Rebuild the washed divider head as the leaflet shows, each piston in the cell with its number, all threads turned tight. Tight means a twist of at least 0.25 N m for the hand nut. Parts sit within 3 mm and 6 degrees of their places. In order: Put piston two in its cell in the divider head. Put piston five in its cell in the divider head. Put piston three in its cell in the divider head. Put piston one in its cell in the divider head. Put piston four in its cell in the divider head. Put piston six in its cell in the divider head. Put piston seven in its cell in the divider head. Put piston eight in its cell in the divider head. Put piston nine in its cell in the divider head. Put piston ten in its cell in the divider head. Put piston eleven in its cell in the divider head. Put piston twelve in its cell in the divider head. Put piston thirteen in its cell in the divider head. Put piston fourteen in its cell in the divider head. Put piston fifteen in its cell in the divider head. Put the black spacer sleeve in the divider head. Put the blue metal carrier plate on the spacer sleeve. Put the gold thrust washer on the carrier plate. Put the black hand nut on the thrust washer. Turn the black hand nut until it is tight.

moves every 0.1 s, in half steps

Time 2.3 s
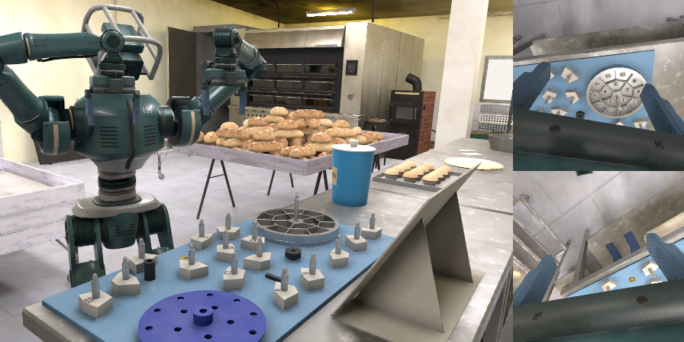C512 R402532548501600500585500553110e336491515 L477526573499600501584500554110e496487643

hold
R500494500 L500494500
R500480500e500482500 L500480500e500482500
R500466500e500464500 L500466500e500464500
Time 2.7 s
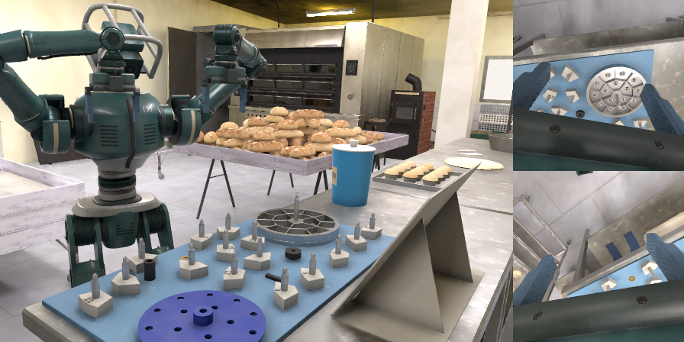C512 R402529548500600500585500553110e336489515 L477523572499600501584500554110e496486643

R500460500e500454500 L500460500e502454500
R500466500e500464498 L500466500e502464500
R500480500e500480500 L500480500e500478500
hold
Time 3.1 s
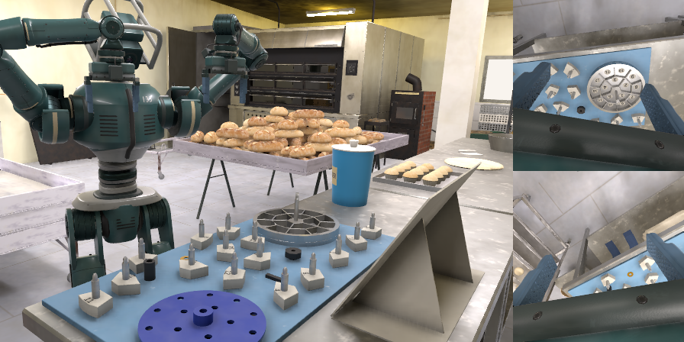C512 R402524548501600500585499553110e336482515 L477517573499600501584500554110e496478643

hold
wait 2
B501500501
B504502509
B510506521
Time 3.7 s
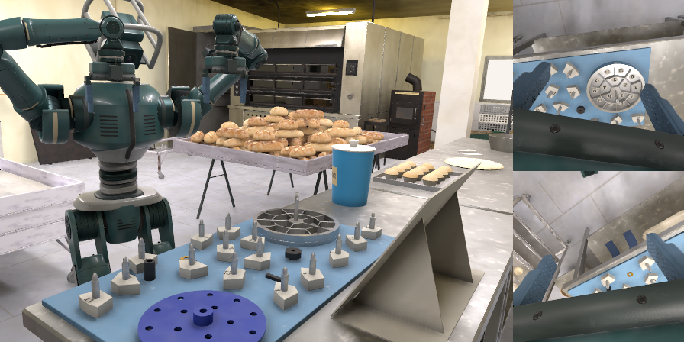C512 R402524548501600500584499554110e337482515 L477517573500600501584500555110e496478644

B516510535
B522513548
B527516558
B531519567
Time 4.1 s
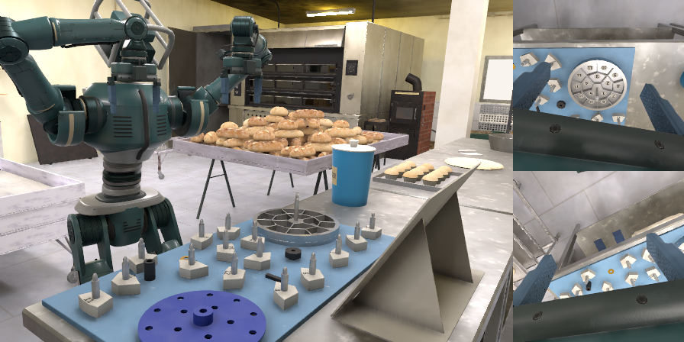C512 R417524547501600500578499563110e359482505 L489517580499600500577500564110e500478654

B534521573
B535522577
B535523578
B534523578
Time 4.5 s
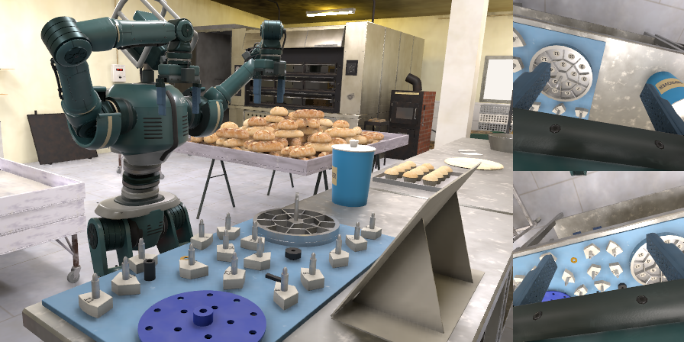C512 R451524550500600500561500580110e400482496 L512517599499600500560500580110e505478672

B533521574
B530519567
B527516558
B522513547
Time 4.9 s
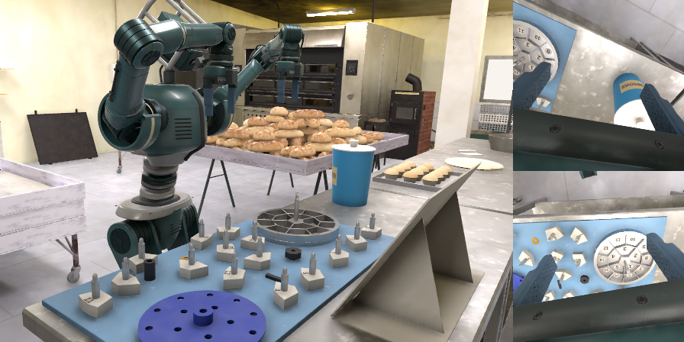C512 R477524559500600500544500590110e438482496 L528518619499600500543500590110e506478690

B516509536
B510506522
B504502509
hold
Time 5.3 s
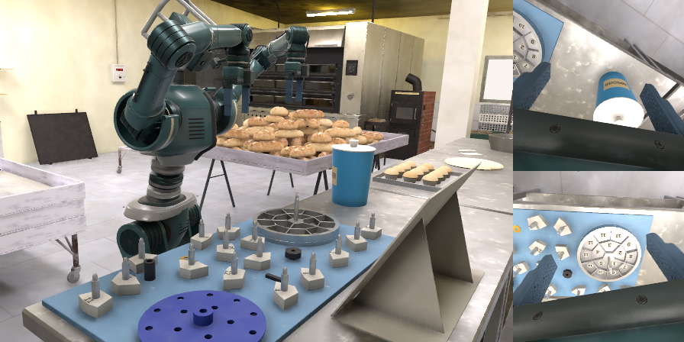C512 R486524563500600500537500593110e452482498 L532518628499600500536500593110e506478696

hold
hold
hold
hold
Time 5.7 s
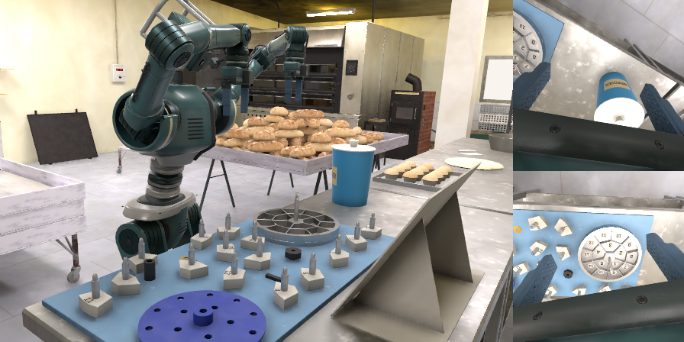C512 R485524563500600500537500593110e451482498 L532517627499600500536500593110e506478696

hold
R500500496500500500460
R503506482500502500460
R508518466500504500460
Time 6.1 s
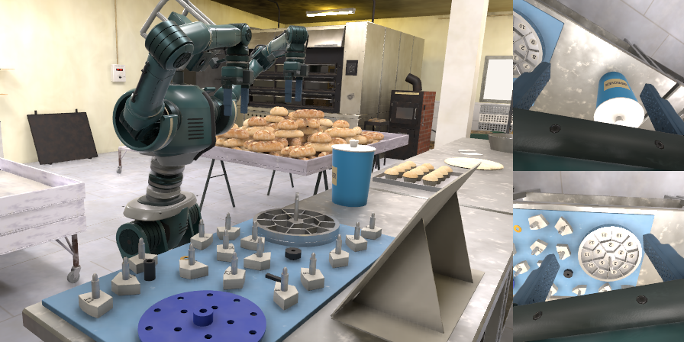C512 R486524562501600500538500593099e451483497 L532517627499600500536500593110e506478696

R514544447500510502460
R517570435500518500460
R515588433500524500460e473550454
R512596437500526500500e473548460
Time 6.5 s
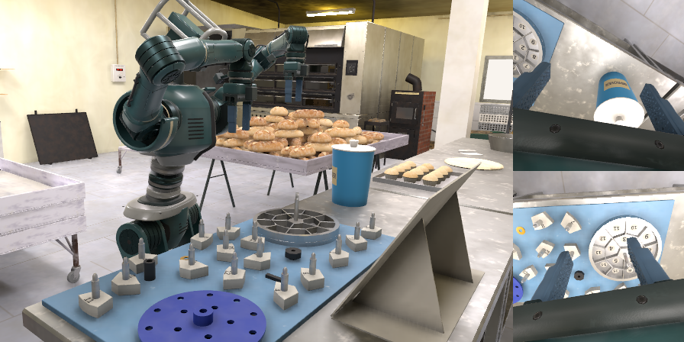C512 R489537549500600501548500588063e447492489 L532517627499600500536500593110e506478696

R512598443500526500500
R512600443500526500500
R512596439498526500500
R511588435498526498500
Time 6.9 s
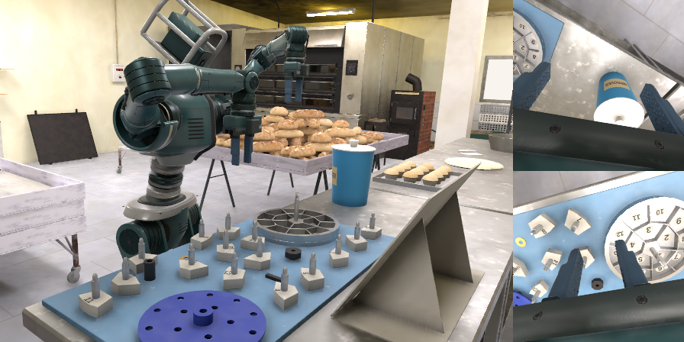C512 R491558537499600500564500577041e442503481 L532517627499600500536500593110e506478696

R509568422500524498500e456542475
R508542408500524500500
R503518394498524500500
R496506385498526500500
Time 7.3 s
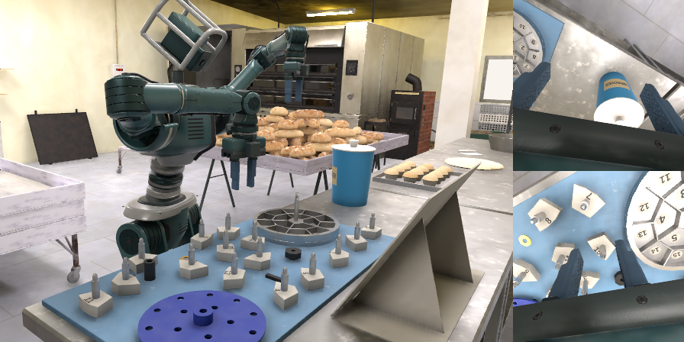C512 R492568519500600500576500565041e431512476 L532517627499600500536500593110e506478696

R486500385500526500500
R476498388500526500500
R463498391498526500500
R453498395498526500500
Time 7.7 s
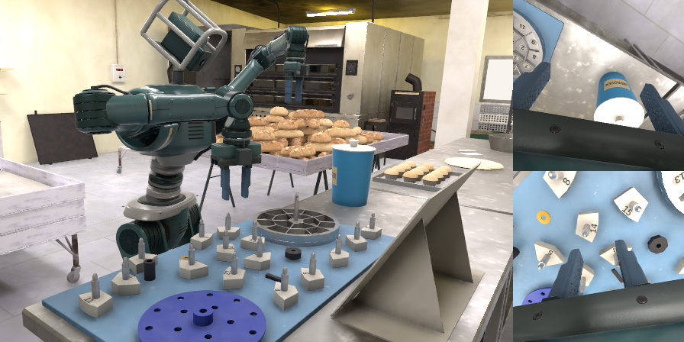C512 R487568495500600501587500549041e416519474 L532517627499600500536500593110e506478696

R441498402498526500500
R430500409498524500500
R424506417498524500500
R417514420498526500500
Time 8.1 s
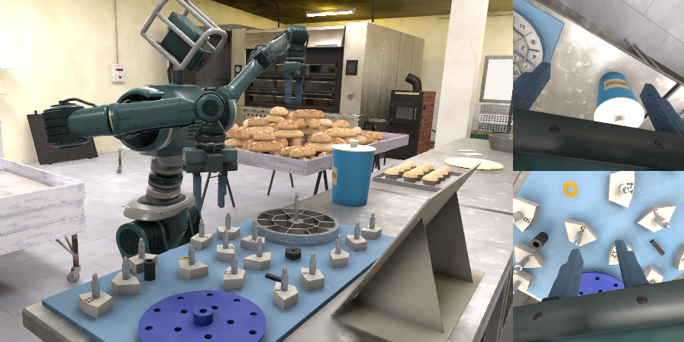C512 R473569476500600500595499532041e399527476 L532517627499600500536500593110e506478696

R417530430500526502500
R414542436500526502500e432546529
R414546440498526500500e434548533
R412546442498526500500e439546536
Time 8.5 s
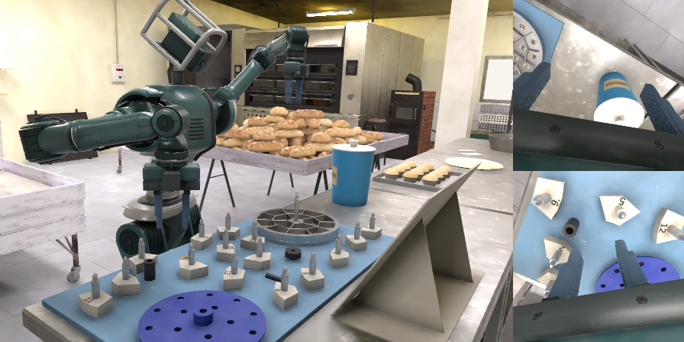C512 R455577462500600500599500514041e384536482 L532517627499600500536500593110e506478696

R416538446500522500500e449538535
R421528452500516500500
R442514466498510500500
R463506479498504502500
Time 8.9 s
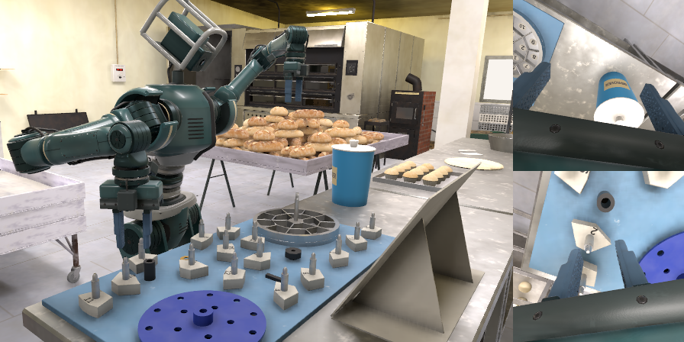C512 R440583453501600501600499502041e375543489 L532517627499600500536500593110e506478696

R485502491
R496500496
hold
hold
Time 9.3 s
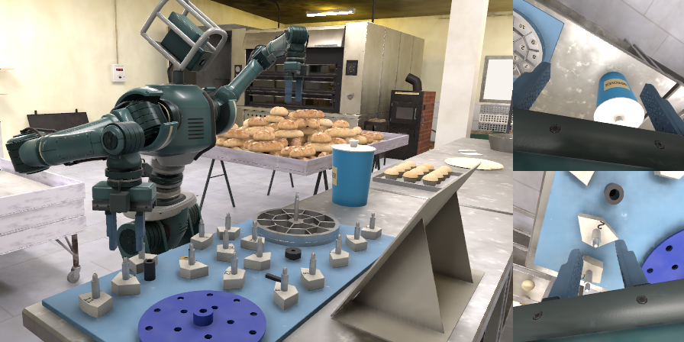C512 R437583451500600500600500501041e374543489 L532517627499600500536500593110e506478696

R498514500500500500495
R496532500500500500490
R496554500
R498564500500500500494e496510506
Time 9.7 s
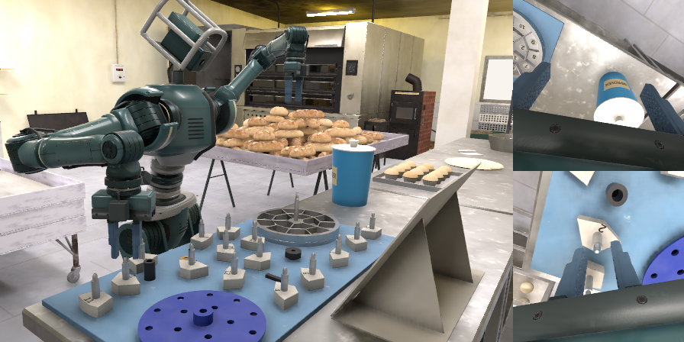C512 R437588451500600500600500501031e373543490 L532517627499600500536500593110e506478696

R498556500e498508504
R500538500
R498518500
R500506500
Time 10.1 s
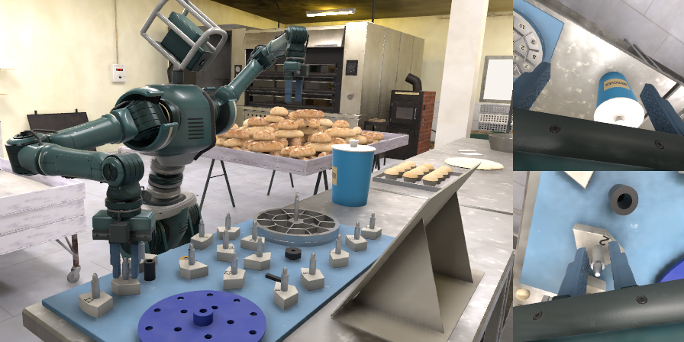C512 R436598451500600500600500501026e373544491 L532517627499600500536500593110e506478696

R500500500
R500500500500500500474
hold
hold
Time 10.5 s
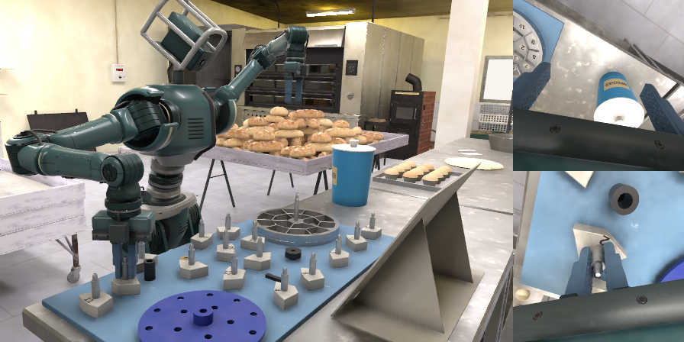C512 R436598451500600500600500501014e373544491 L532517627499600500536500593110e506478696

hold
R500496500
R500480500
R502460500
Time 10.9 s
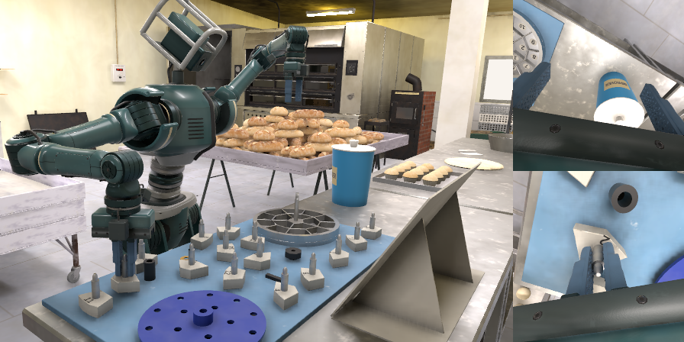C512 R436597451500600500600500501013e373544491 L532517627499600500536500593110e506478696

R504428502500498500500e506498494
R507402509e509488491
R517390517500494500500e511466485
R526394530502492500500e515454481
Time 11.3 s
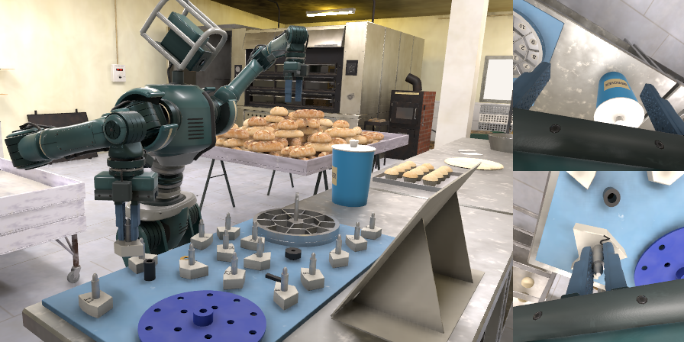C512 R438579453500600500600500503013e374540489 L532517627499600500536500593110e506478696

R541408545502490500500e524456478
R556426558500492500500e534464474
R569458571500492502500
R577482581500492500500
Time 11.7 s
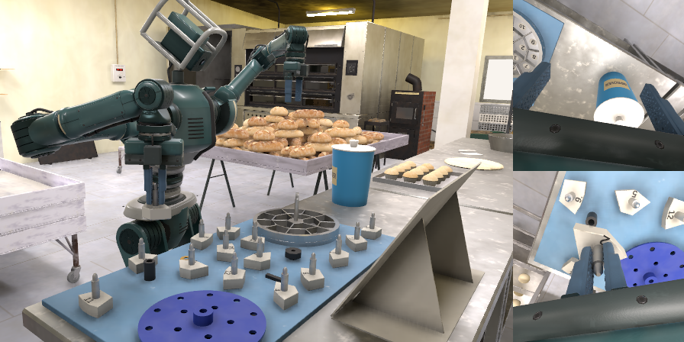C512 R451563466499600500599501510013e381533484 L532517627499600500536500593110e506478696

R576496583502490500500
R576498585502490498500
R580500586502492498500
R580502586500492500500
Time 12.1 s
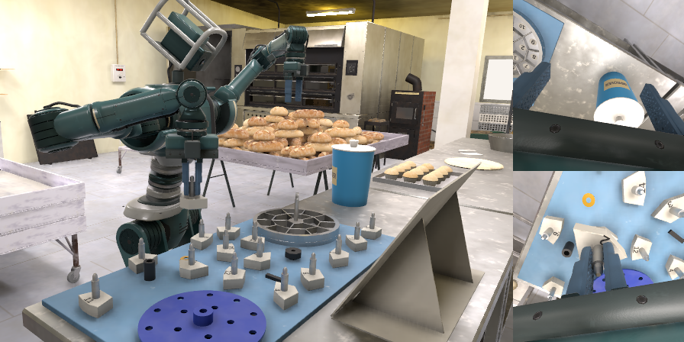C512 R465562481500600500599500516013e394528478 L532517627499600500536500593110e506478696

R580502586500492500500
R578500584502492498500
R576498583502490498500e599470491
R578500586500490500500e603466495
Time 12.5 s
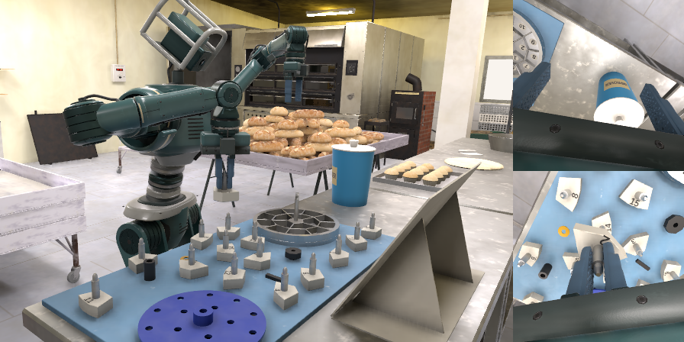C512 R484563501500600500597500523013e413524474 L532517627499600500536500593110e506478696

R578498586500492500500
R578500584500492498500
R578500584502492498500
R578500584502492498500
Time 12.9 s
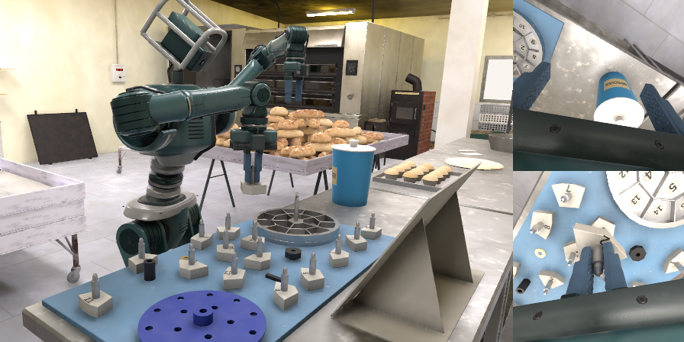C512 R500563519500600500596500528013e437518476 L532517627499600500536500593110e506478696

R578500586500490500500e608478540
R578500586500490500500
R578498584500492498500
R578500584500492498500
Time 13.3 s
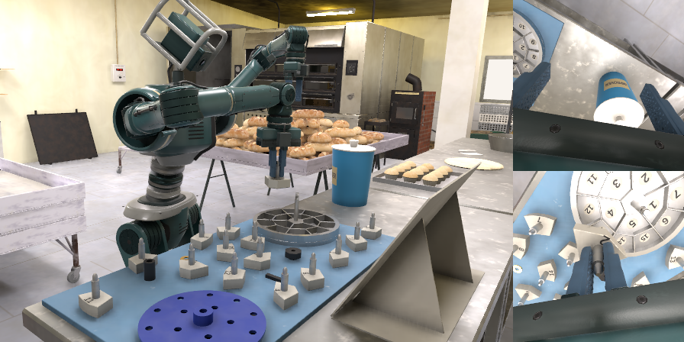C512 R517563536499600500594501534013e459515486 L532517627499600500536500593110e506478696

R578500584500492498500
R576502583502492498500
R571508575502494498500
R560520562500496500500
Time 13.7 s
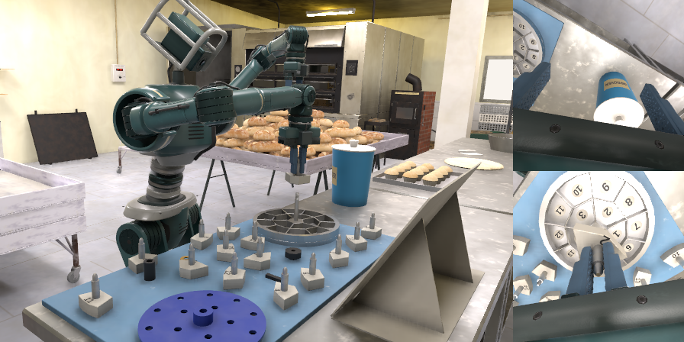C512 R532564553500600500592500539013e477515500 L532517627499600500536500593110e506478696

R536548537
R513574513500498498500e512532507
R502590498e502538494
R498590496e500538494
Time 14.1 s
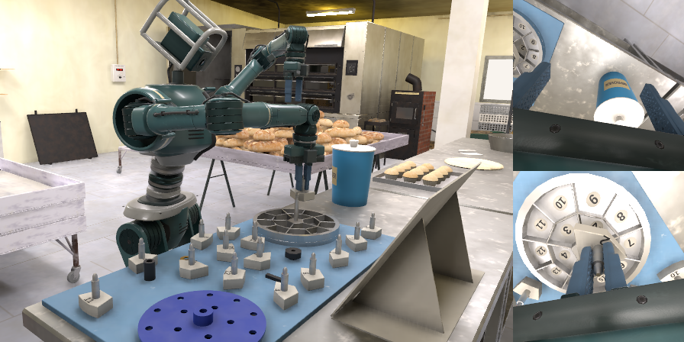C512 R536577556500600500592500540013e482520505 L532517627499600500536500593110e506478696

R498570498
R500540500
R500516500
hold
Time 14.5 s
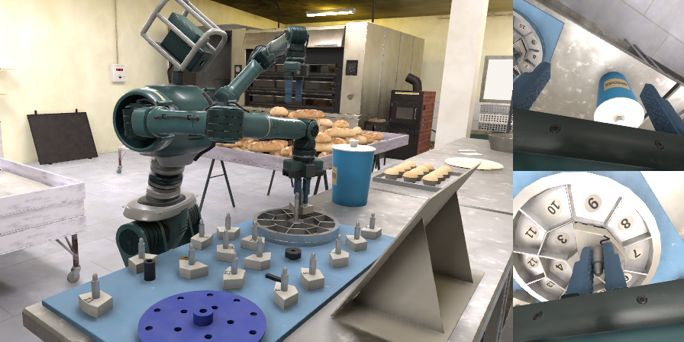C512 R535587556500600500592500540013e482525505 L532517627499600500536500593110e506478696

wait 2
R500500498
R498502498
R498506496
R498508496
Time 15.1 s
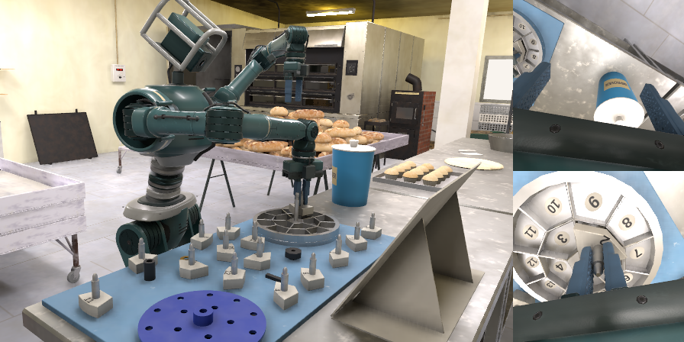C512 R535588555500600500592500540013e482526504 L532517627499600500536500593110e506478696

R498510496
R498510498
R498510500
R500510502
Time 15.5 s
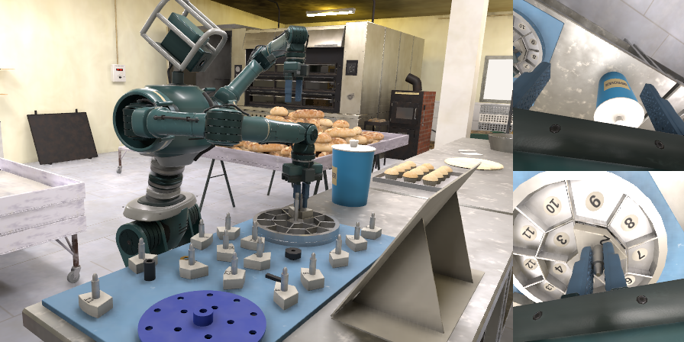C512 R535591555500600500592500540013e481527504 L532517627499600500536500593110e506478696

R500512500
R500512500
R500510500
R500510500
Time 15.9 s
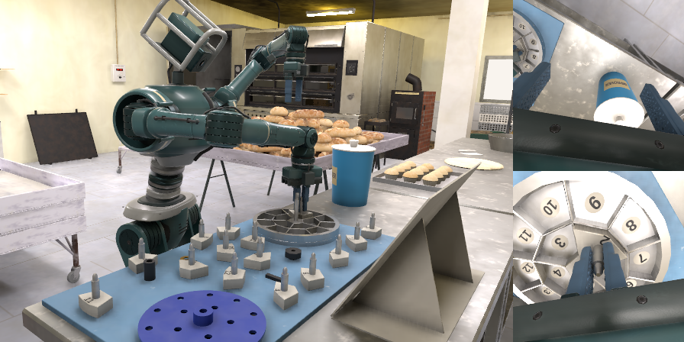C512 R535593555500600500592500540013e481528504 L532517627499600500536500593110e506478696

R500510500
R500508500
R500504500
R500502500
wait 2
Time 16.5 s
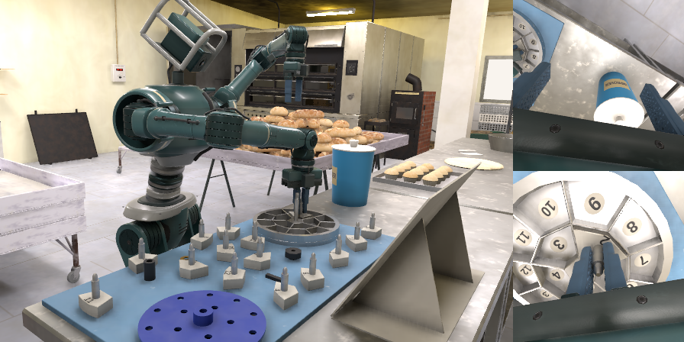C512 R535594555500600500592500540013e482529504 L532517627499600500536500593110e506478696

R500502500502500500512
hold
hold
R500496500
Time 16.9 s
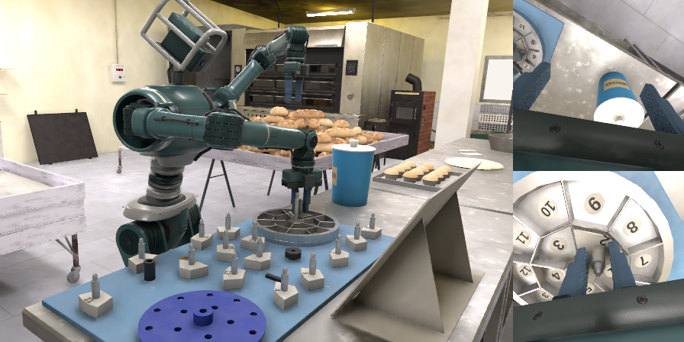C512 R535595555500600501592500540025e481529504 L532517627499600500536500593110e506478696

R500482500
R500460500
R502430500
R500410498500500502515
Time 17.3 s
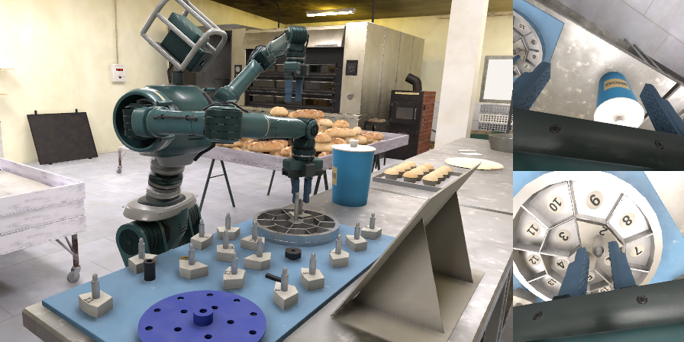C512 R535584555500600501592500540025e481525503 L532517627499600500536500593110e506478696

R493416489
R484438477
R463464451
R445482428
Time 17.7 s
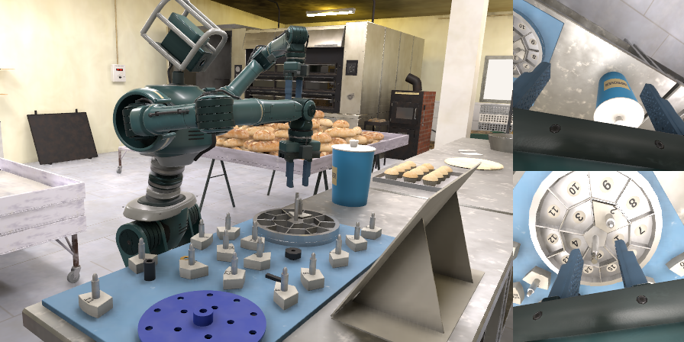C512 R530573548500600501592500540040e476519499 L532517627499600500536500593110e506478696

R432494413
R428498409498500500500e413498430
R430500411e410502438
R432500411e404504443
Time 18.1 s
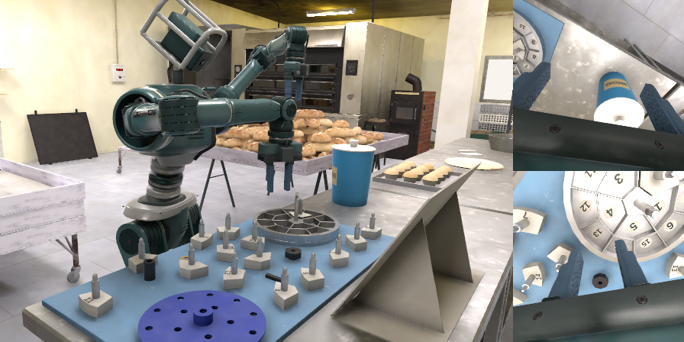C512 R516572532500600500592500540040e459519485 L532517627499600500536500593110e506478696

R432502411e401510451
R430500409e397508459
R428500409
R430500411
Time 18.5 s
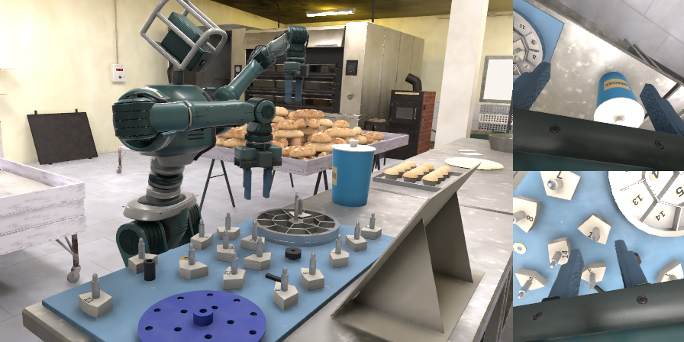C512 R500572511500600500592500540040e437521476 L532517627499600500536500593110e506478696

R432500411
R430504411
R432516413
R434530413
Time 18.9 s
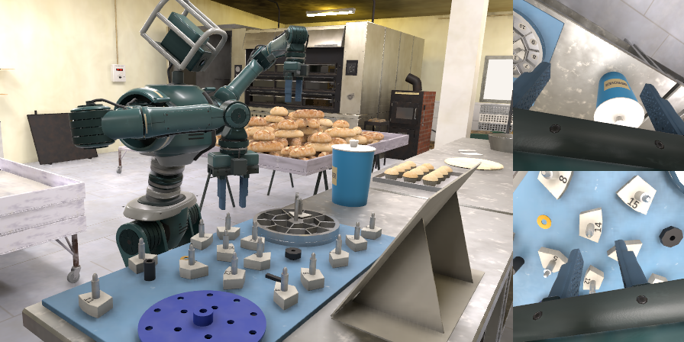C512 R485574493500600501592500540040e416525473 L532517627499600500536500593110e506478696

R436540415
R437544419500502500500
R439540424
R445530430
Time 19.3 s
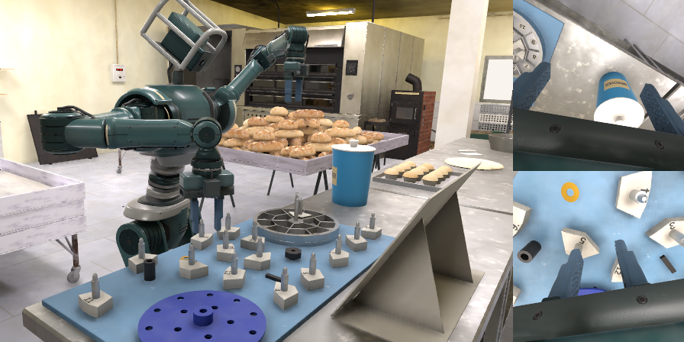C512 R472583476500600501592500539040e399529476 L532517627499600500536500593110e506478696

R459516449
R476508468
R491502485
hold
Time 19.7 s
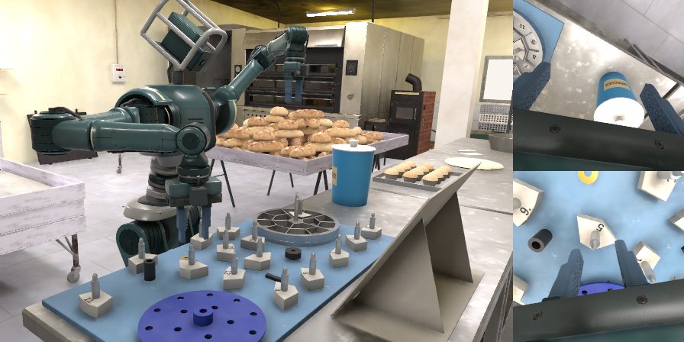C512 R467585470500600501592500540040e393530478 L532517627499600500536500593110e506478696

hold
R498512498498500500495
R494528498496500500491
R494548498
R496560498500500500495
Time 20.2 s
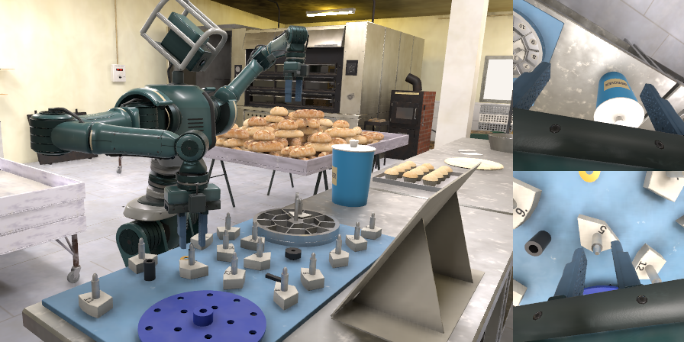C512 R466590470500600499592500539031e393530478 L532517627499600500536500593110e506478696

R498552498
R498534500500500500474
R498516502
hold
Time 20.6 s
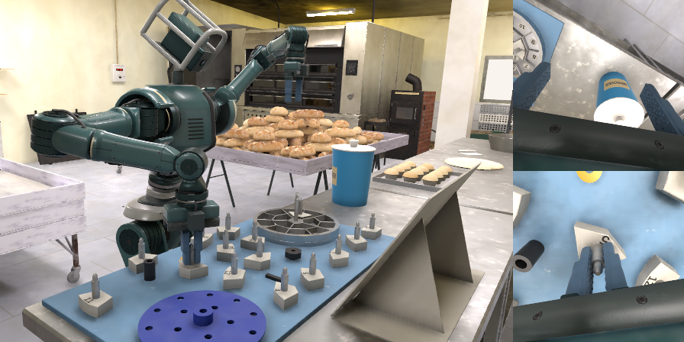C512 R466598470500600499592501539013e393530478 L532517627499600500536500593110e506478696

R500502500
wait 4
R500498500
R500484500
R502464500500502500500
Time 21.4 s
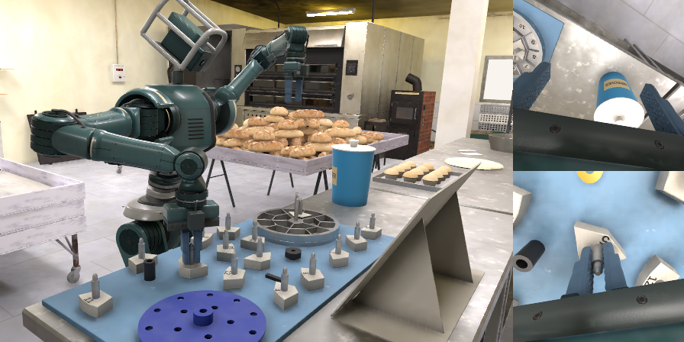C512 R466597470500600499592501539013e393530478 L532517627499600500536500593110e506478696

R506434504500514500500
R511412511500528500500
R526410524500546500500
R541422539500562500500
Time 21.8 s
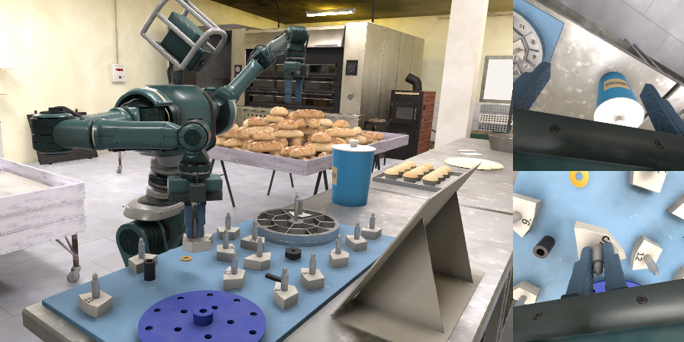C512 R468583471500600499596500526013e395529477 L532517627499600500536500593110e506478696

R558444554500570500500
R566468563500572500500e571480483 Le500500502
R572486567500574500500
R574494567500572498500
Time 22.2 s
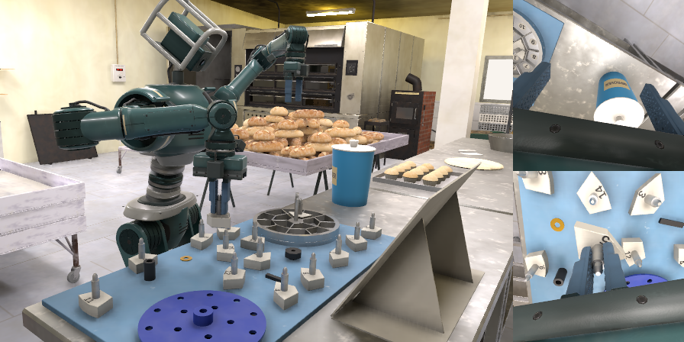C512 R482573484499600499596500470013e409526474 L532517627499600500536500593110e506478696

R573502569500572498500
R573500571500574498500
R573500571500574500500
R573500569500572500500e593482512
